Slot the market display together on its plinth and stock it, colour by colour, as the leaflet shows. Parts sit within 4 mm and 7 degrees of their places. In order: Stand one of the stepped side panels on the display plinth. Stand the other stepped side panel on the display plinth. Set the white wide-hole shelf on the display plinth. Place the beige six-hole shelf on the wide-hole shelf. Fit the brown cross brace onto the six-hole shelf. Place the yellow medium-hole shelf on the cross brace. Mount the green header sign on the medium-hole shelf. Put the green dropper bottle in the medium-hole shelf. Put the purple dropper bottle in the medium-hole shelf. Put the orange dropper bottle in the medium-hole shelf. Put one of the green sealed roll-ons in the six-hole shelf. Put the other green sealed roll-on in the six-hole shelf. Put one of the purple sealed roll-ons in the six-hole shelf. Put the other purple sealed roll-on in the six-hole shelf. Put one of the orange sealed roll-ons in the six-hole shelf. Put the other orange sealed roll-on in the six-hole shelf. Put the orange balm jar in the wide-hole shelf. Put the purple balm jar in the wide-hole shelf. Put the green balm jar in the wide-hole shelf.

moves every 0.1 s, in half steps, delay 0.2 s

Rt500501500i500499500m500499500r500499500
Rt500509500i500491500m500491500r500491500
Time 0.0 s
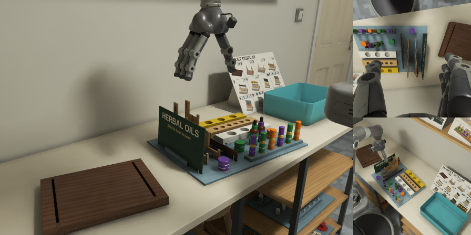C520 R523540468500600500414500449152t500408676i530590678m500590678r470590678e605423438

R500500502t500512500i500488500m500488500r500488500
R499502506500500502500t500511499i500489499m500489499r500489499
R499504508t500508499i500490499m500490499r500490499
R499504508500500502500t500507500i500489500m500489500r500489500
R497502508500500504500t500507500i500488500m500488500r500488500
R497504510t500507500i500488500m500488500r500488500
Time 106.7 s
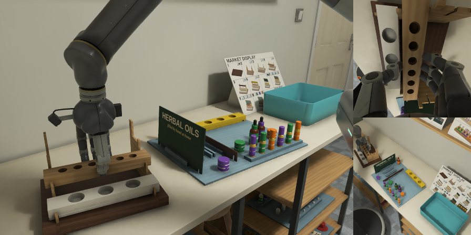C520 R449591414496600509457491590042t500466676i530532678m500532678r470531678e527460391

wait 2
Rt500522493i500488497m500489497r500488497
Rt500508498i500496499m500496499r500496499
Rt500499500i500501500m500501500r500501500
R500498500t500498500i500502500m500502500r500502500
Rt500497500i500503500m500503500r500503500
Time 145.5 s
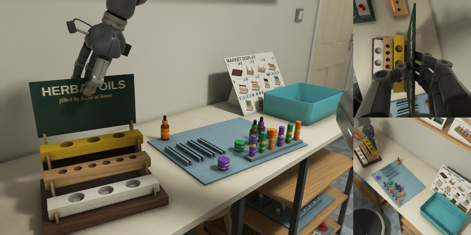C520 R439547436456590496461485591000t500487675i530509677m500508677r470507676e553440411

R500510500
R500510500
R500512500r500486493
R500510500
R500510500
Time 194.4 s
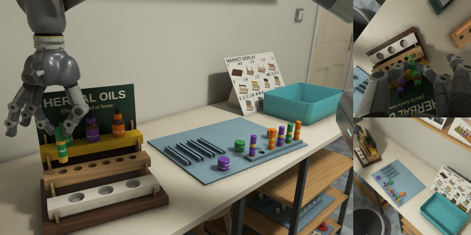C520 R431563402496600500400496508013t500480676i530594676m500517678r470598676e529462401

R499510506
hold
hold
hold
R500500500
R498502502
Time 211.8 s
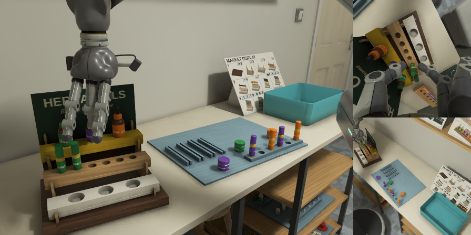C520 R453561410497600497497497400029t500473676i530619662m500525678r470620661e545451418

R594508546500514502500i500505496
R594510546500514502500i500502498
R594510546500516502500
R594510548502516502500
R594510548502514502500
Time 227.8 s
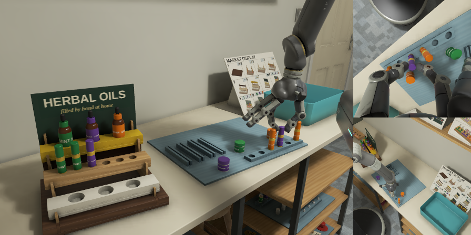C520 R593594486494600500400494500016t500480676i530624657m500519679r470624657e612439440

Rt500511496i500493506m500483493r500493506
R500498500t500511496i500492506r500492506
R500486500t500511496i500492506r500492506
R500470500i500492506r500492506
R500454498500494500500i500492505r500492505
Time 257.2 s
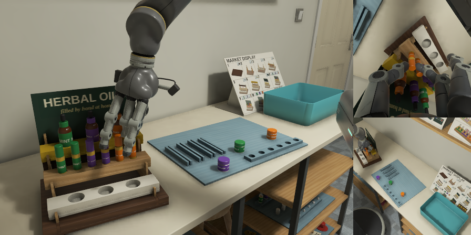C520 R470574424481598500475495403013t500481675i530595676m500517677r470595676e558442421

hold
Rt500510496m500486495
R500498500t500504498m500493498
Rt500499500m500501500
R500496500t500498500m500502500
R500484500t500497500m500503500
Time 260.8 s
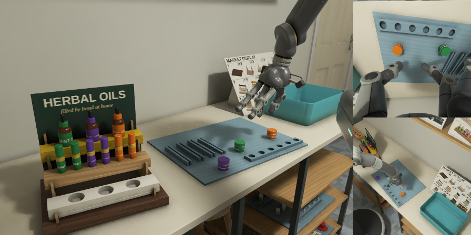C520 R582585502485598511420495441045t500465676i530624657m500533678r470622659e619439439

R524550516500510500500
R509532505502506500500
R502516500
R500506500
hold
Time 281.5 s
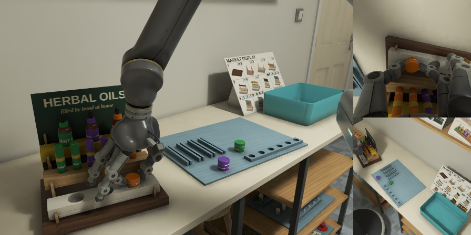C520 R472597407486598512418495443031t500471675i530595677m500525678r470595676e538448396

R496502498
R494500499
R496498500
R500500500
hold
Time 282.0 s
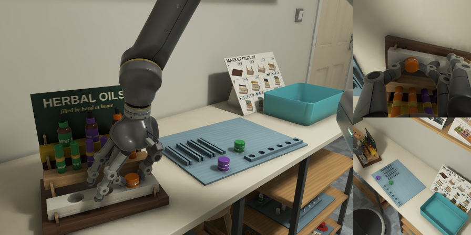C520 R471597407486598512418495443031t500471675i530595677m500525678r470595676e538448396

R500502500
R500504500
hold
R498504500
R496502502
R496500504
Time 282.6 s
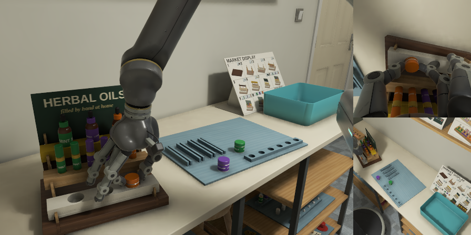C520 R471597407486598512418495443031t500471675i530595677m500525678r470595676e538448396

hold
R498498504
R498498504
R498502504
R498504502
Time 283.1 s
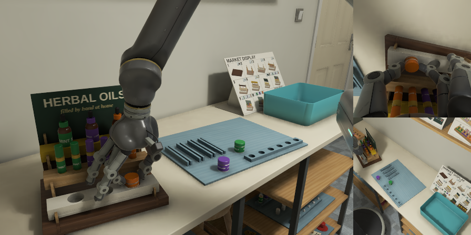C520 R471597408486598511418495443031t500471675i530595677m500525678r470595676e538448396

R498504502
R500504500
R500506500
hold
R500504500
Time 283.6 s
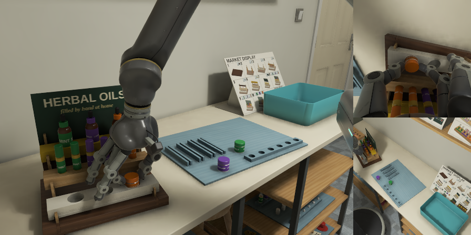C520 R471597408486598511418495442031t500471675i530595677m500525678r470595676e538449397

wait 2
R502502502
R502500504
hold
R502498504
R504498504
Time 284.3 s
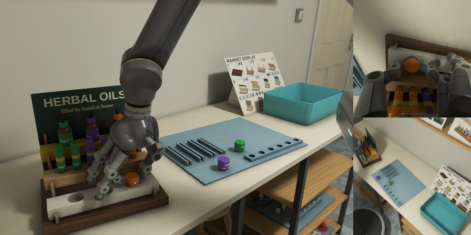C520 R471597408486598511418495442031t500471675i530595677m500525678r470595676e538448397

R504502502
R502504502
R500506502
R500506500
hold
R500502502
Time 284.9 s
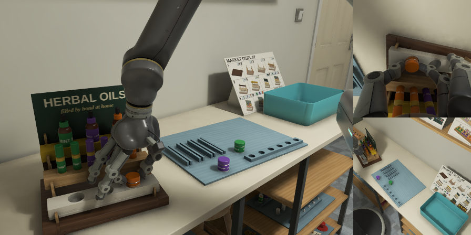C520 R471597409485598511418495442031t500471675i530595677m500525678r470595676e538448397

R502500502
hold
R504500502
R504498502
R502500500
R502502500
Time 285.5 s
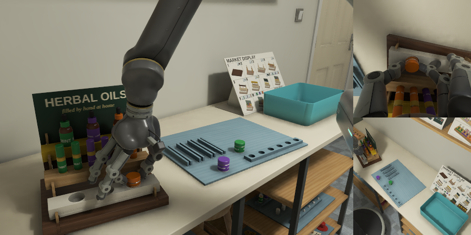C520 R472597409485598511418495442031t500471675i530595677m500525678r470595676e538448397

R502504500
hold
R500506502
R500504500
R504502498
R504500500
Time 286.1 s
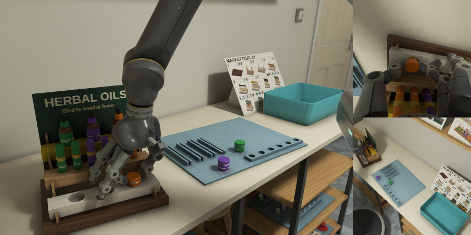C520 R472597409486598512418495443031t500471675i530595677m500526678r470595676e538448397

R504500500
R504498498
R502500498
R500502498
R500504500
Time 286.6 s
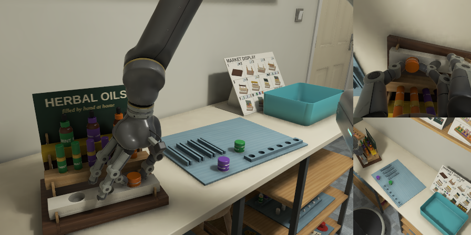C520 R472597408485598511418495443031t500471675i530595677m500526678r470595676e539448396

R500504500
R502506498m500482494
R502504500
R504504500
hold
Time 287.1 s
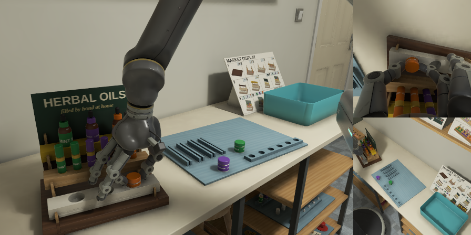C520 R472597408485598512418495443031t500472675i530595677m500526678r470595676e538448396

hold
R502500500t500507498m500486495
Rt500502500m500495499
Rt500499500m500501500
R502498500t500498500m500502500
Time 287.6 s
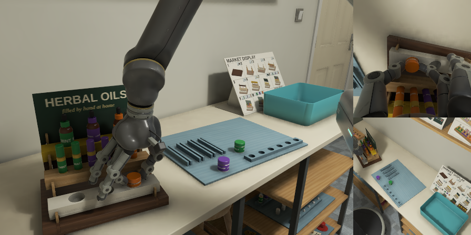C520 R472597408485598512418495443031t500471675i530595677m500526678r470595676e538448396

R502488500t500496500m500503500
R502476498t500495500m500503500
R506464495t500495500i500514492m500505500r500514493
R516460496t500497500i500517491r500520489
R537466508498498498500i500519489r500520488
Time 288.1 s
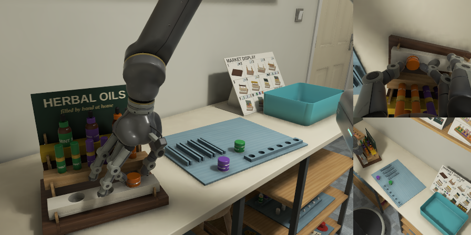C520 R473594408485598511418495443040t500467676i530595676m500530678r470595676e540446396

R557476524496498496500t500499500i500515489r500516489
R573486540493500495500i500512490r500511491
R580492550493500495500i500509492r500508493
R582498553496500496500i500508493
R580502556496500496500r500505496
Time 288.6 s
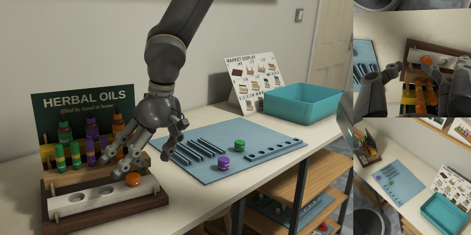C520 R485587412487599509419495442046t500465676i530616664m500534678r470621660e551438401

R579504556494500497500i500503497
R579504558495500494500i500505496
R581506558495500494500
R579510558496500496500i500503497
R579514558496500496500i500504496
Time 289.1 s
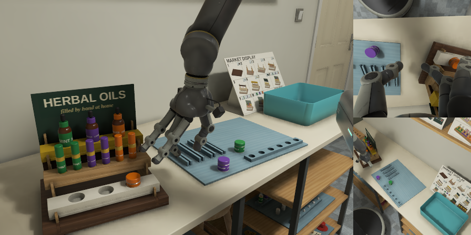C520 R509587429491599504419495442046t500465676i530620661m500534678r470623659e564434412

R577518558496502496500
R572524554496502496500
R566530549495500494500
R548534535496500496500
R528534521496500498500
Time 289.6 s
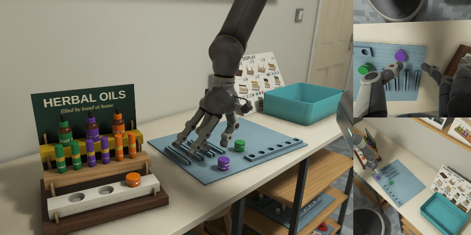C520 R530592445493600499418494442046t500465676i530621660m500534678r470623658e576435425

R513526509
R502514504
R498506500
hold
hold
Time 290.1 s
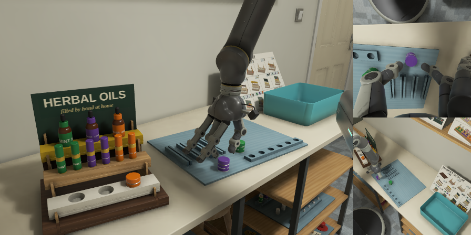C520 R536599449495600497418494442046t500465676i530621660m500534678r470623658e577440434

hold
R502510498502500498500
R504522498
R502530498
R502530500
R502520500
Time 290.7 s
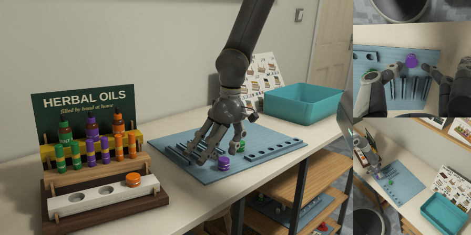C520 R536601449496600497418495442046t500465676i530621660m500534678r470623658e574441434

R500512498
R500504500
hold
hold
hold
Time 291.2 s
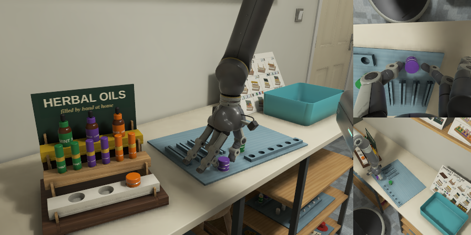C520 R536606449496600498418495442046t500465676i530621660m500534678r470623658e571445436

Rt500504500i500504496m500495500
hold
Rt500504500m500495500
Rt500504501i500504496m500494500
Rt500504501m500495500
Rt500504500m500494500
Rt500502499m500496499r500501499
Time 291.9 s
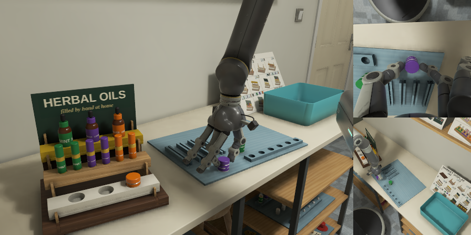C520 R536606449496600498418495442036t500469676i530620661m500528678r470623658e571445436

Rt500506498i500502498m500489497r500499501
Rt500510497i500498502m500483494r500495504
Rt500512496i500494504m500482493r500491507
R500492500t500513496i500493505m500481493r500491507
R500476500i500493505m500482494r500492506
R493456495500498500500i500492505r500492505
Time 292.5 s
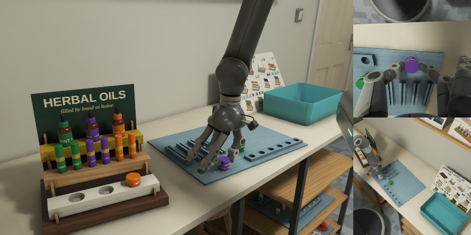C520 R536606449496600498418495442031t500470676i530615665m500525678r470617664e571445436

R480438484i500492505r500492505
R461432472500496500500i500493505r500492505
R441438458500494500500i500493504r500492505
R428450449500494498500
R421462444498496498500i500501499
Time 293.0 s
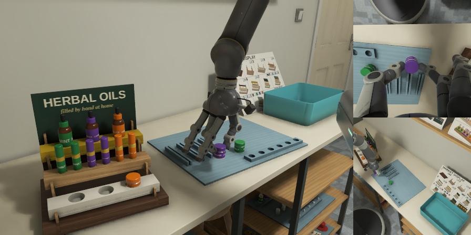C520 R530592444495600498420495440031t500471676i530605672m500525678r470605671e576436428

R419472440498496500500i500499500
R417480441500494500500i500498501
R417486439
R417488439500496500500i500496502
R417490439498496500500
